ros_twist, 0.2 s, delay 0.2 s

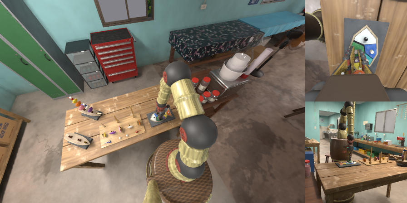R 464 5 63, 0 0 -100, 96 27 0, 11. Base. Camera 47 176 1025, 54 -13 -83, -23 -97 0

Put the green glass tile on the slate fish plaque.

twist: {linear: {x: 0.008, y: 0.003, z: -0.004}, angular: {x: 0.00, y: 0.00, z: 0.00}}
gripper: {position: 0.000}
cmd_vel: {linear: {x: 0.000, y: 0.000}, angular: {z: 0.00}}
